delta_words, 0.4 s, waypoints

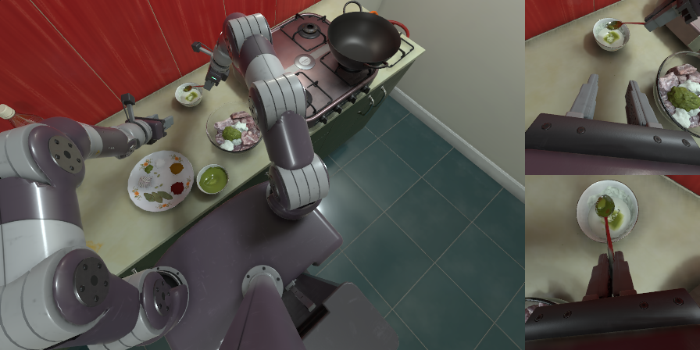R -218 686 652, -50 86 8, 15 0 99, 9. L -333 614 435, 9 65 76, 99 0 -12, 41. Camera 795, 0 93 36, 100 0 0

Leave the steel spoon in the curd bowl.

R left 2 down 13 tipright 1 close 9 L right 0
